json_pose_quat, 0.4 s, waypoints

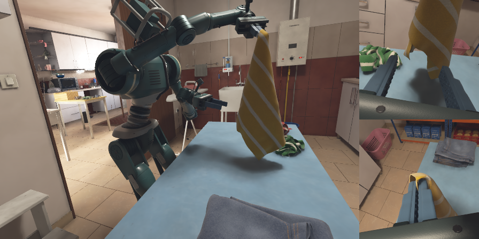R 572 -25 1278, 40 -72 -56, -87 -49 0, 2. L 420 8 1016, 96 -18 -21, -18 -98 0, 60. Base. Camera 579 -784 1172, -41 88 -25, 91 41 -8
{"right": {"position": [0.572, -0.025, 1.278], "rotation": [0.237, 0.761, -0.448, 0.405], "gripper": 0.002}, "left": {"position": [0.420, 0.008, 1.016], "rotation": [0.055, 0.774, -0.072, 0.626], "gripper": 0.060}, "base": [0.000, 0.000, 0.000]}

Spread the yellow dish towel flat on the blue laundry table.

{"right": {"rotation": [0.238, 0.760, -0.449, 0.405], "gripper": 0.000}, "left": {"position": [0.421, 0.008, 1.014], "rotation": [0.057, 0.773, -0.074, 0.628]}}
